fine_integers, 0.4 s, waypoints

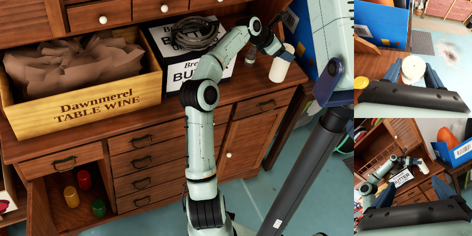R 207 -131 995, 71 69 -14, 61 -70 -37, 94. L 528 116 895, 51 -62 -60, -77 -64 0, 59. Camera -551 139 1763, 58 19 -79, 39 -92 7
20667,-13102,99541,-19127,-3690,-14207,9400,52791,11624,89495,22732,-10686,11332,5880

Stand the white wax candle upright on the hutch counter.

20653,-13122,99543,-19114,-3700,-14200,9400,61418,8420,87441,24779,-8238,11861,4878
